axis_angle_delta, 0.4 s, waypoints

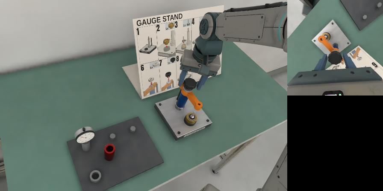R 385 -318 1017, 0 0 -100, 88 47 0, 53. Base. Camera 280 222 1537, 28 -58 -77, -80 -58 15

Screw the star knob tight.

position: 0.0 0.0 0.0; rotation: 0.25 0.24 0.94 0.1; gripper: 3.3
base: 0.0 0.0 0.0
